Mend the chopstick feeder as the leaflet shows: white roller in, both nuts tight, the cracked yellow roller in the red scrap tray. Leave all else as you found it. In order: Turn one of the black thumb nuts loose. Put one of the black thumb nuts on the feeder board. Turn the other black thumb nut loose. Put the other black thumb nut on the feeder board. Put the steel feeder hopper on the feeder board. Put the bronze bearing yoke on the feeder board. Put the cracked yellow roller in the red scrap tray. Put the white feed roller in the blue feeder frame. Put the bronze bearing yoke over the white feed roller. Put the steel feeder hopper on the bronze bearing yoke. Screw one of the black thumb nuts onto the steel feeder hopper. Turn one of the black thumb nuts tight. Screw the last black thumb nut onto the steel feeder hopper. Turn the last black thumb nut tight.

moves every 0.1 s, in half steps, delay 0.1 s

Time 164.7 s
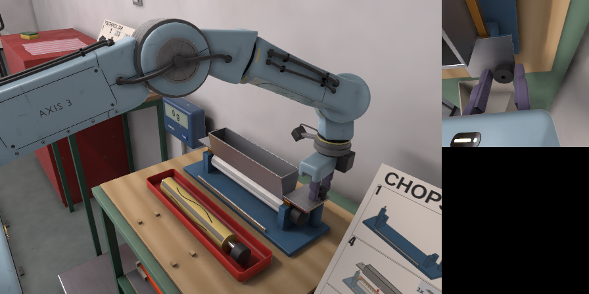C529 R554608390500600499564501577035e482530363

R485500503500388500500
R483500502500388500500
R483500497500388500500
R485500494500388500500
R487498490500388500500
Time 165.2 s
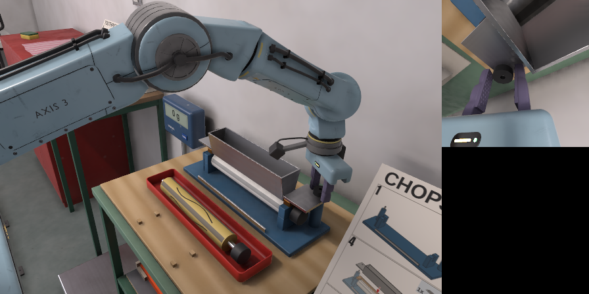C529 R550609391500600499464501593035e483525359

R493500487500392500500e510492466
R499500486500398500500e511496465
R499500490500438500500
hold
R500500500500498500500
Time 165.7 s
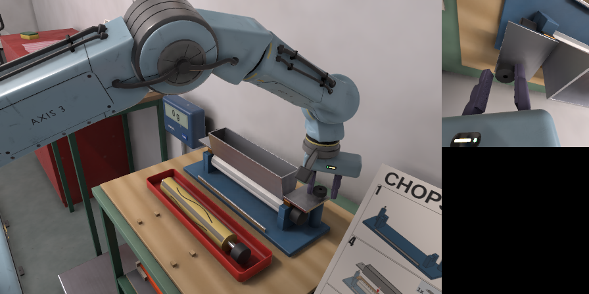C529 R549608388499600499405500530035e485523351

hold
hold
R502500501501504498465
R502500501501516498500
R504500505500552500500
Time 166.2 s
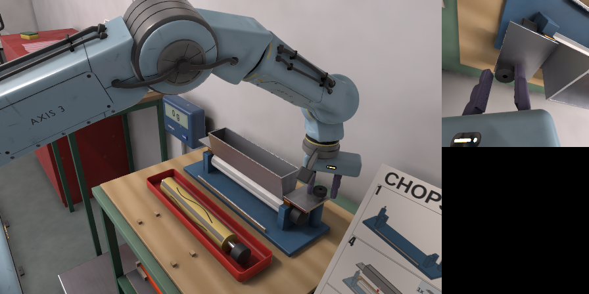C529 R549608388500600499405500530032e485523351

R505500507499590502500
R509500509500608500500
R509500508500612500500
R510500506500612500500
R511500504500612500500
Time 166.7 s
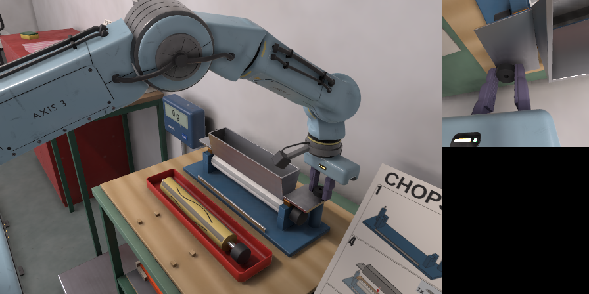C529 R550608390500600499454501589025e483524357

R512500500500612500500
R511500497500610500500
R510500494500610500500
R508500493500612500500
R508500491500612500500
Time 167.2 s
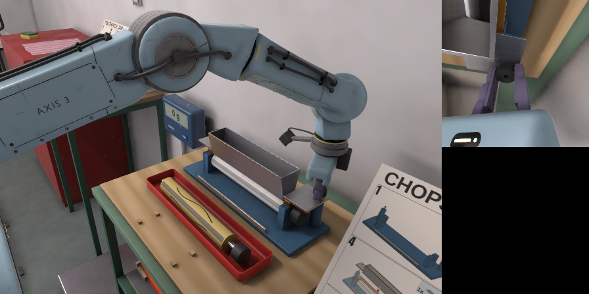C529 R554608390500600498554501584025e482528363

R506500490500612500500
R502500488500612500500
R500500488500612500500
R498500487500612500500e493496508
R495500488500610500500e492494509
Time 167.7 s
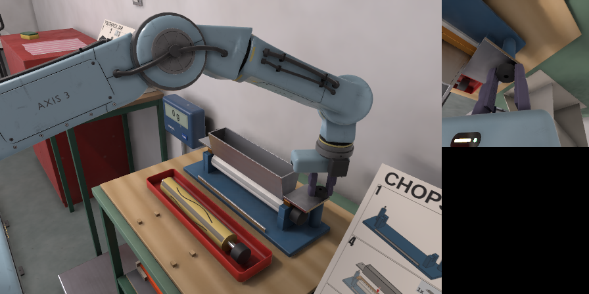C529 R555608387500600498600500494025e480530367

R492500489500612500500
R491500492500612500500
R490500494500602500500
R493500496500558500500
R496500500500518500500
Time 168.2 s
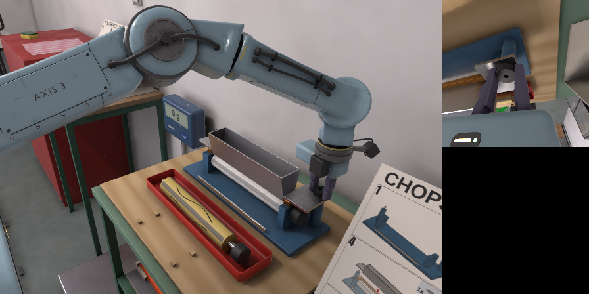C529 R553608384499600498547499411025e478529372

hold
hold
R499500497500498500510
R502500497500492500500
R508500498500452500500
